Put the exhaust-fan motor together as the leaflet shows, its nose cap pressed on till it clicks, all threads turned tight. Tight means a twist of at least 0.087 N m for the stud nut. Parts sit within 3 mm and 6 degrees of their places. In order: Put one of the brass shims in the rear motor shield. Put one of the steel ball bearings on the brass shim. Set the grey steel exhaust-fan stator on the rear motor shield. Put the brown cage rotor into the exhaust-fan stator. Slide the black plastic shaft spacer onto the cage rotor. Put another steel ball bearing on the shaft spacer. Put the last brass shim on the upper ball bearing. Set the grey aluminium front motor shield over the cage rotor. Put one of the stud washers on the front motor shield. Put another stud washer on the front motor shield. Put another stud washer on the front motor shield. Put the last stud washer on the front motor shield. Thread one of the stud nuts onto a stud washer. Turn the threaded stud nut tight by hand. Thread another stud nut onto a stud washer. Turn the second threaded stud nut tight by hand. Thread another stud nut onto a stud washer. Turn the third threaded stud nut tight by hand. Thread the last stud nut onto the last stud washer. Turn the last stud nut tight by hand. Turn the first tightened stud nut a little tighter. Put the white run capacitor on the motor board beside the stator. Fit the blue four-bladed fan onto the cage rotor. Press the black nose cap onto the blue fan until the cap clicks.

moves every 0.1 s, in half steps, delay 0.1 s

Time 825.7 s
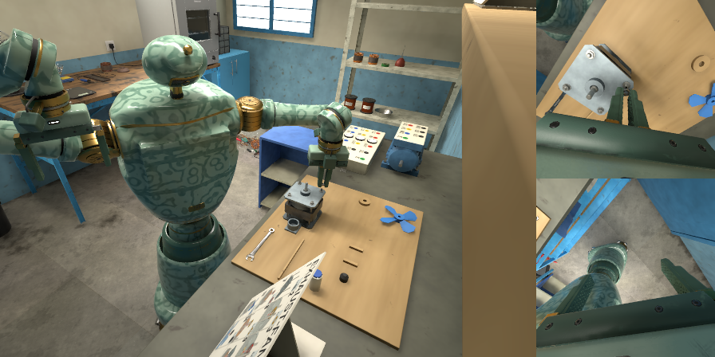C534 R403582375500600500413501450110e338560371 L548626430500600500600500499010e565595496

L500510500
L500510500
L499510502
L499510502
L500508500
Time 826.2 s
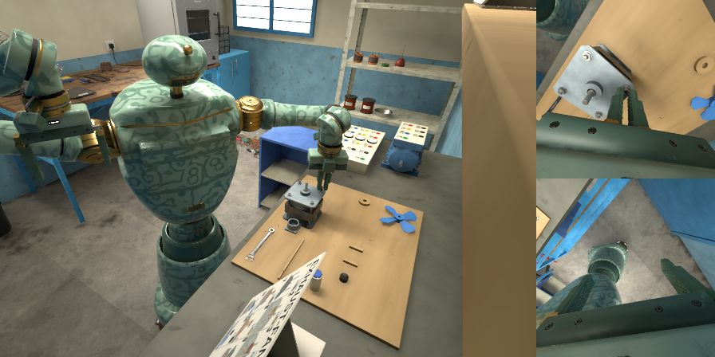C534 R402582375500600500413501450110e338560371 L548629430500600500600500499010e565596496

hold
hold
hold
L499498502500550500500
L496498502500598500500
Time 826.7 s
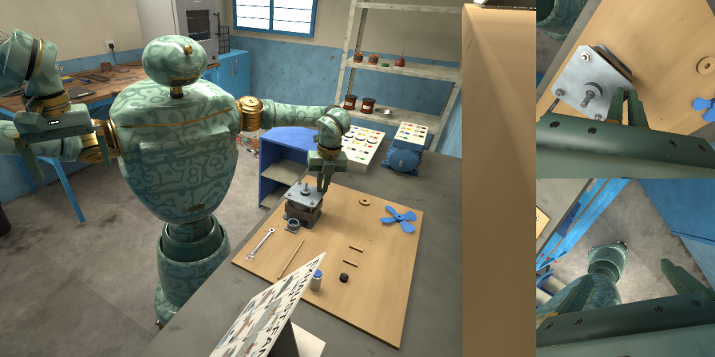C534 R402582375500600500413501450110e338560371 L548630430500600500600500494010e565596497

L498498503498614499500
L498498503500616500500
L498498503501618498500
L499498504501618498500
L500498503500616500500
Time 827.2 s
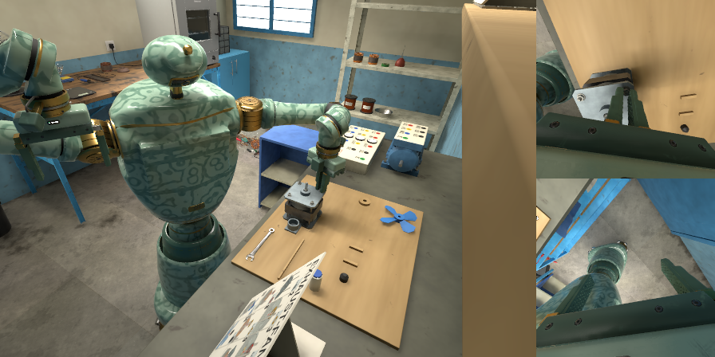C534 R402582375500600500413501450110e338560371 L547630430500600500530500405010e565593498

L500498503500616500500
L502498504500616500500
L503498502500616500500
L503498502500616500500
L503498502498616499500
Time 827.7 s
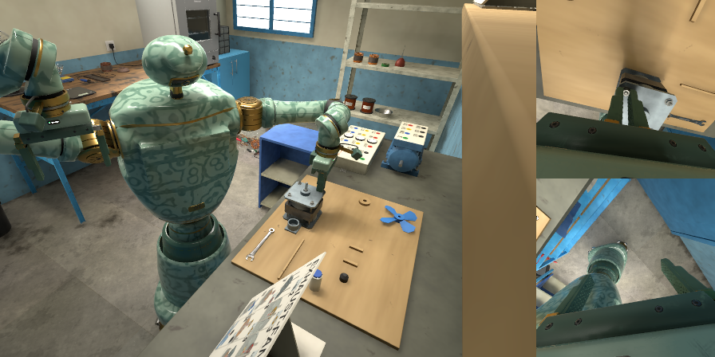C534 R402582375500600500413501450110e338560371 L547631431500600500428500431010e565591499

L504498501498616499500
L503498500500616500500
L503498500500616500500
L504498498500616500500
L502498497500616500500
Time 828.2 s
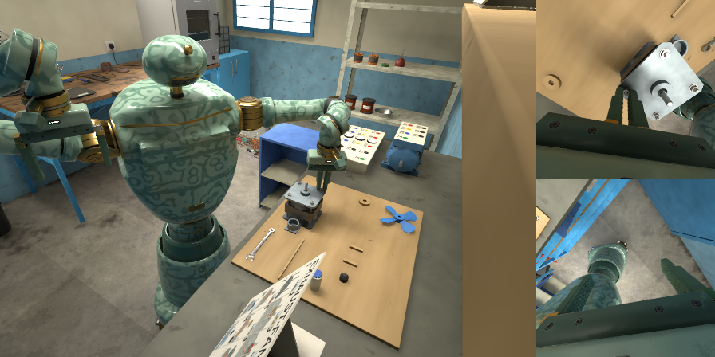C534 R403582375500600500413500450110e338560371 L548631431500600500403500524010e564589500

L502500497498616499500
L502500497500618500500
L500500497500616500500e500488500
L500500497500616500500
L500500497500614500500
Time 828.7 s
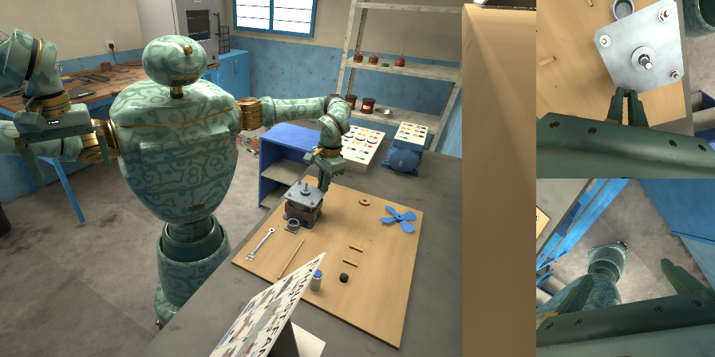C534 R402582375500600500413501450110e338560371 L549631431500600500478500598010e564587500

L498500499500604500500
L498500499500590500508
L498500499502554501500
hold
hold
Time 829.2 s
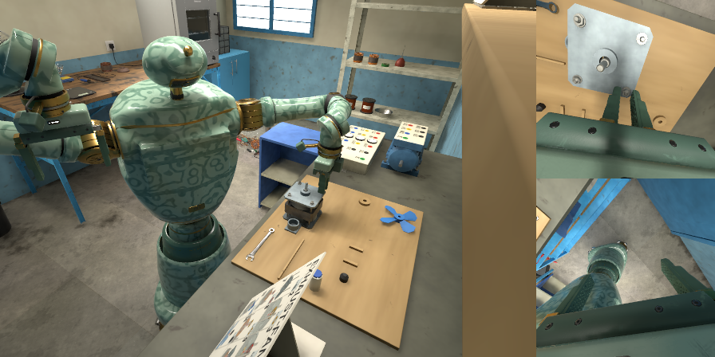C534 R402582375500600500413501450110e338560371 L549631430500600500551500586018e564586499

hold
hold
L498496503500450500500
L495494504498402499500
L495496504498386499500
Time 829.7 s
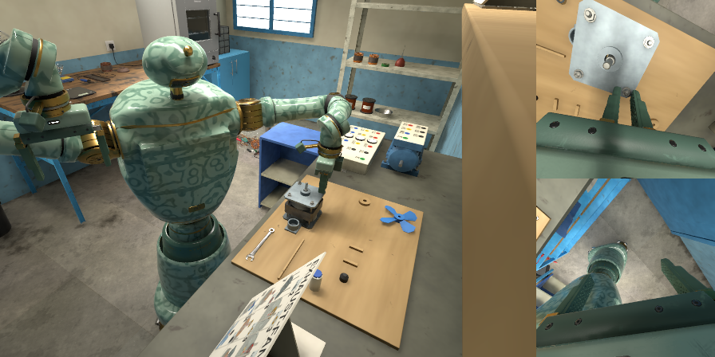C534 R402582375500600500413501450110e338560371 L548630430500600500517500599018e564586499

L499498502500382500500
L500500500500384500500e500498500
L499500502500384500500
L499498502498384499500
L500500500498382499500
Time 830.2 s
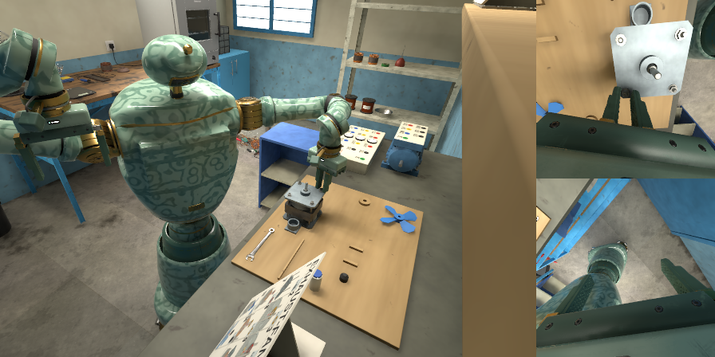C534 R402582375500600500413501450110e338560371 L548630430500600500418500558018e564587499

L500500500498384499500
L499498502500386500500
L499498502499384502500
L500500500498384499500
L500500500500384500500
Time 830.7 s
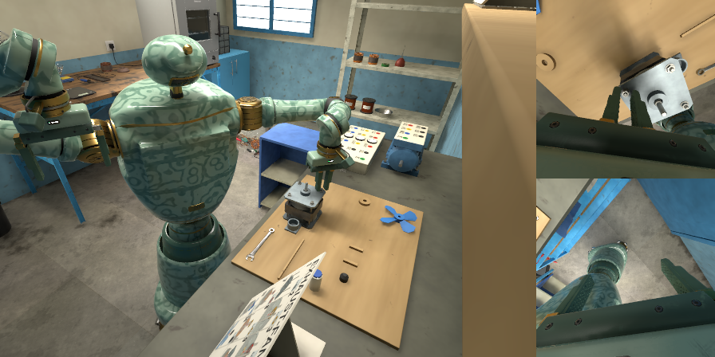C534 R403582375500600500413501450110e338560371 L548630430500600500418500443018e565590499

L499500502500384500500
L499500502500384500500
L500500500500384500500
L500498500500382500500
L500498500500384500500e500500497
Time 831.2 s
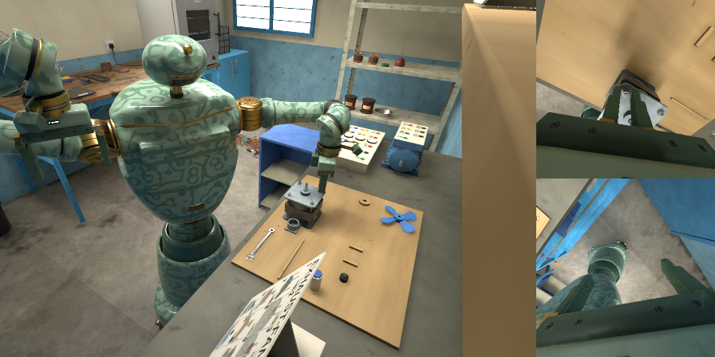C534 R402582375500600500413501450110e338560371 L548630430500600500504500400018e565593498

L499500502500386500500
L499500502500382500500
L499500502500384500500
L500498500500386500500
L498498499500396500500
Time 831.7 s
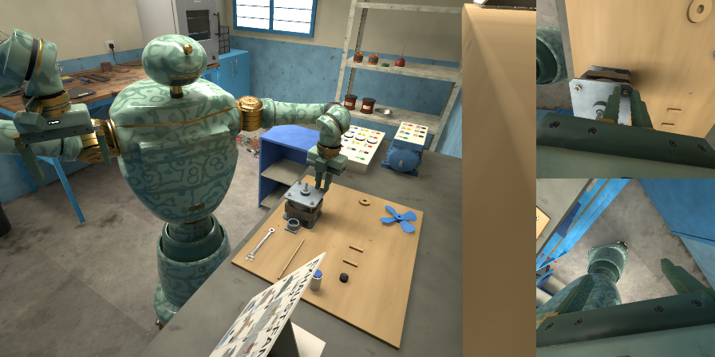C534 R403582375500600500413501450110e338559371 L548630430500600500591500459018e565595498

L500500500500414500490
L499500502500448500500
L499500502500482500500
hold
hold
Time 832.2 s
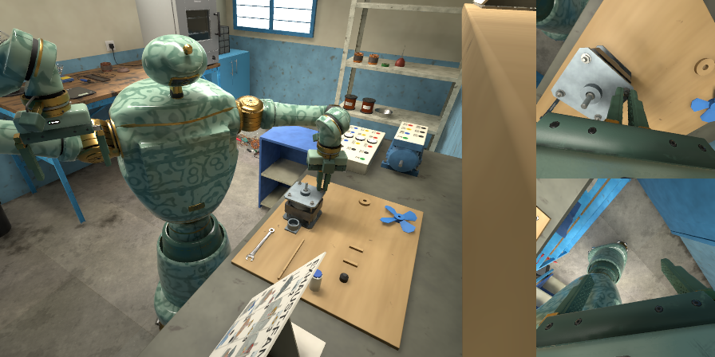C534 R403582375500600500413501450110e338559371 L548630430500600500600500500010e565596497

L499500502500502500497
hold
hold
L499500502500550500500
L499500502500598500500
L499500502500616500500
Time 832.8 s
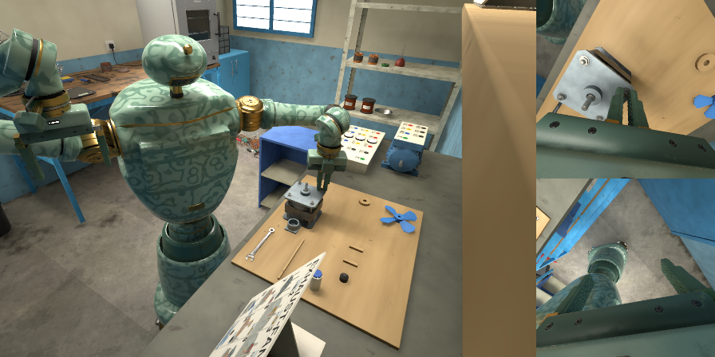C534 R402582375500600500413501450110e338559371 L548630430500600499593500464009e565595498

L499500502500616500500
L500500500501616498500
L500500500501618498500
L500500500500616500500
L500500500500616500500
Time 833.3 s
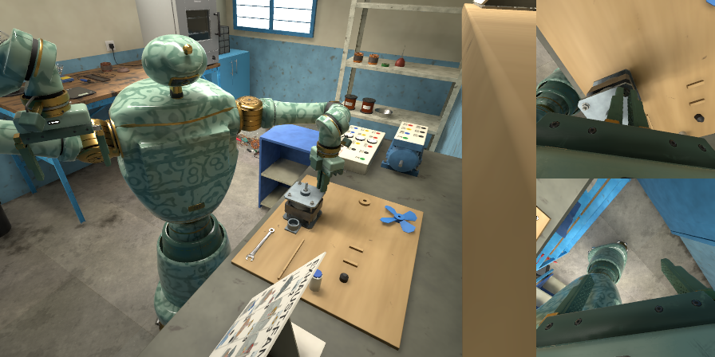C534 R402582375500600500413501450110e338559371 L548630430500600500519500402009e565592498

L500500500500616500500
L500500500500616500500
L500500500500616500500
L500500500500616500500
L500500500500618500500
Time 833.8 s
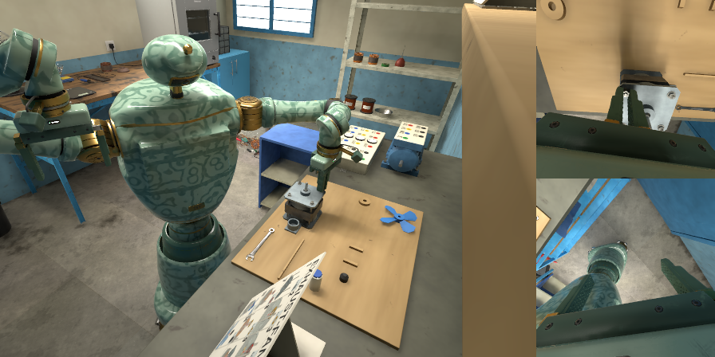C534 R402582375500600500413500450110e338559371 L548630431500600500421500439009e565590499

L500500500500616500500
L500500500500616500500
L500500500500616500500
L500500500500614500500
L500500500500616500500
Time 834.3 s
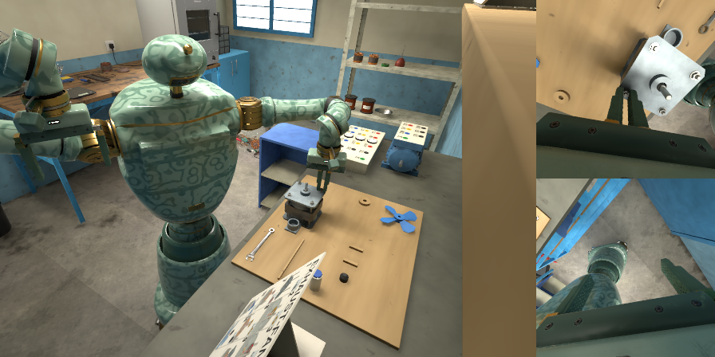C534 R402582375500600500413501450110e338559371 L548630431500600500410500544009e565588499

L500500500500618500500
L500500500502618501500
L500500500502616501500
L500500500500614500500e499484502
L500500500500604500500
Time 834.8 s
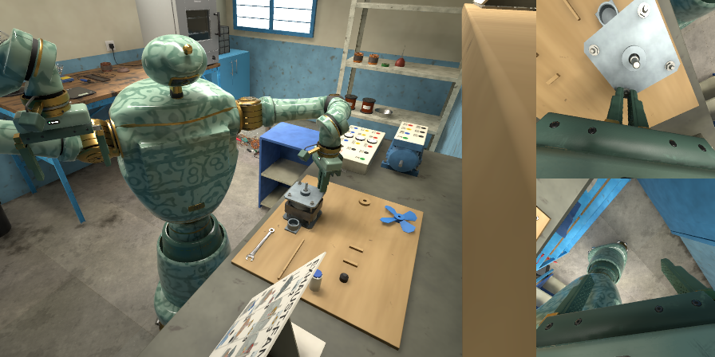C534 R402582375500600500413501450110e338560371 L548630430500600500500500600009e564586500

L499500502500588500508
L499500502500552500500
L500498500500518500500
L500498500
hold
